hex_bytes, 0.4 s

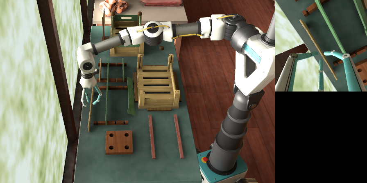R -228 1261 1169, -2 100 0, 52 1 -85, 26, tips 0 -19 199, 17 9 200, -17 9 199. Base. Camera 1328, 2 71 71, 100 -2 0

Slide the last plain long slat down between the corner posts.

80D80582A800800800DAF800800800800800800800800800800800800
